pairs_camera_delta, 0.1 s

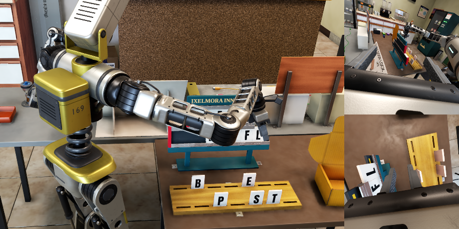R 351 80 1495, 32 86 41, 10 40 -91, 28. L -308 -291 1646, 93 26 -25, -34 39 -86, 110. Base. Camera 1804, 4 -87 -50

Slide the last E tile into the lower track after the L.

R: position x=-18 y=+42 z=-12 rotation rx=+2.2 ry=+0.0 rz=+0.1 | L: position x=+0 y=+0 z=+0 | base forward=+0 left=+0 turn_left=+0.0
